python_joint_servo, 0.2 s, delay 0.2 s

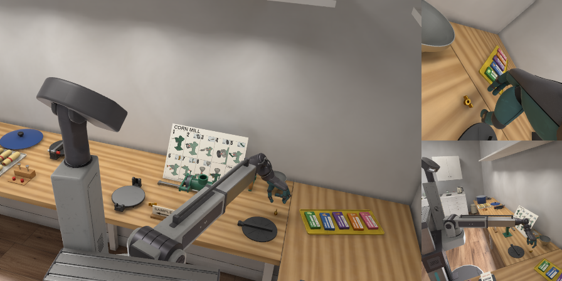R joints 26 86 247 -39 -76 59, 687 -436 95, -22 -5 -97, 13 -99 2, 43, tips 15 19 122, 24 76 123, 7 77 123, -8 32 78, -18 32 70. Torso joints 697. Base. Camera -830 -231 1285, 86 8 -51, 12 -99 5
arm.servo_j([0.453, 1.508, 0.247, -0.687, -1.333, 1.024])
arm.gripper.move(0.043)
arm.move_thumb(0.015, 0.019, 0.122)
arm.move_index(0.024, 0.076, 0.123)
arm.move_middle(0.007, 0.077, 0.123)
arm.move_ring(-0.008, 0.032, 0.078)
arm.move_little(-0.018, 0.032, 0.070)
torso.move(0.697)
base.move(0.000, 0.000, 0.000)

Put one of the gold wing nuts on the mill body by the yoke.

arm.servo_j([0.467, 1.463, 0.253, -0.639, -1.325, 1.394])
arm.move_thumb(0.015, 0.018, 0.122)
arm.move_index(0.024, 0.077, 0.123)
arm.move_middle(0.006, 0.077, 0.123)
arm.move_ring(-0.008, 0.031, 0.078)
arm.move_little(-0.018, 0.033, 0.071)
